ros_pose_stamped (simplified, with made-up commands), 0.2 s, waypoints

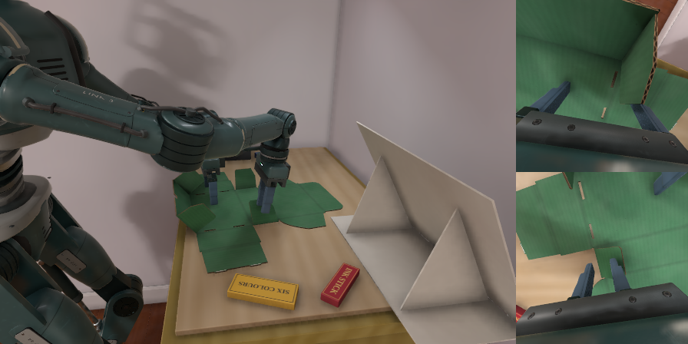R 528 -59 842, -18 0 -98, 0 100 0, 30. L 419 122 807, 1 0 -100, -1 100 0, 110. Base. Camera 321 -760 1237, 24 89 -39, 96 -27 0
right_pose: {position: {x: 0.5283, y: -0.0592, z: 0.8419}, orientation: {x: 0.001, y: -0.996, z: -0.001, w: 0.089}}
right_gripper: {position: 0.0297}
left_pose: {position: {x: 0.4188, y: 0.1225, z: 0.8067}, orientation: {x: -0.003, y: 1.000, z: 0.000, w: 0.005}}
left_gripper: {position: 0.1100}
base: {forward: 0.0000, left: 0.0000, turn_left: 0.000}

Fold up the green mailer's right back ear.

right_pose: {position: {x: 0.5303, y: -0.0472, z: 0.8189}, orientation: {x: 0.001, y: -0.996, z: -0.001, w: 0.089}}
left_pose: {position: {x: 0.4187, y: 0.1225, z: 0.7949}, orientation: {x: -0.003, y: 1.000, z: -0.001, w: 0.004}}
base: {forward: -0.0004, left: 0.0003, turn_left: 0.000}
